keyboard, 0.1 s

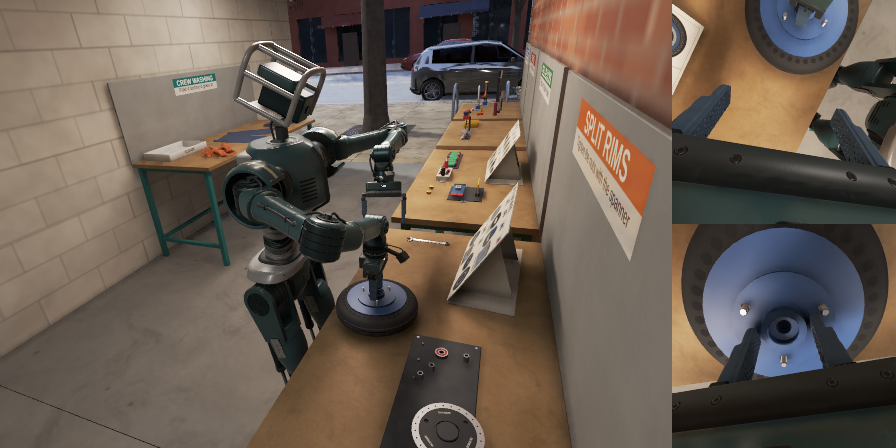R 69 664 969, -1 100 0, -33 0 -94, 56. L 115 520 1147, -6 92 -38, -99 0 15, 110. Base. Camera 749, -3 41 91, 100 8 0

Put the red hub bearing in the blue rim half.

R> d2 r8 s3 e1 x1
